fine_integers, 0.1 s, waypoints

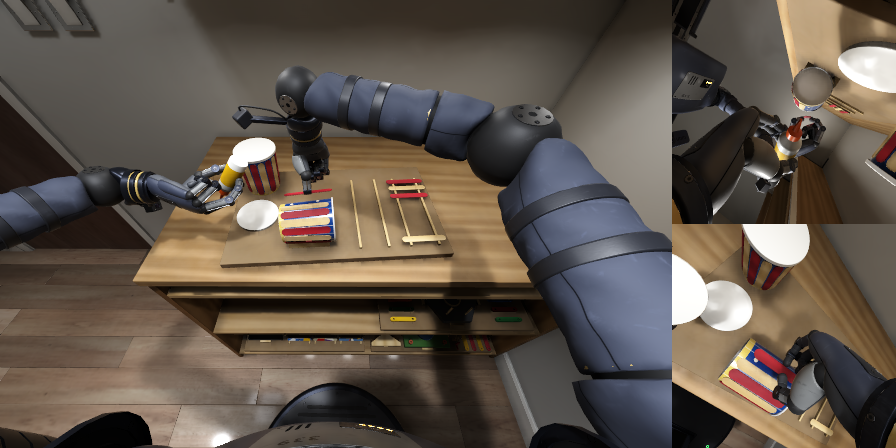R 540 72 131, -46 -12 -88, 88 10 -47, 5, tips 18 33 106, 18 60 108, 6 45 62, -10 42 56, -22 42 51. L 522 227 193, 64 -75 15, 67 64 38, 29, tips 15 -23 125, 24 -67 125, 6 -69 126, -10 -43 55, -22 -42 50. Base. Head 1 50. Camera 128 3 520, 64 1 -77, 2 -100 0
54023,7242,13148,-18573,-21077,5864,528,1812,3255,10647,1827,6028,10758,639,4538,6232,-1007,4234,5602,-2201,4231,5081,52221,22671,19253,8419,11608,-3929,2937,1536,-2342,12481,2396,-6667,12546,609,-6891,12567,-989,-4267,5530,-2216,-4202,5039,0,0,0,217,8725

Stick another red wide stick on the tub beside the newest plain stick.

53488,8196,11767,-18580,-20827,6055,0,1814,3734,10423,1873,5618,10555,642,4455,6288,-1019,4254,5590,-2166,4232,5066,52137,22575,19274,8427,11604,-3930,1510,1576,-3349,12278,2325,-6184,12439,577,-6383,12452,-999,-4285,5517,-2180,-4205,5031,-6,0,7,197,8723
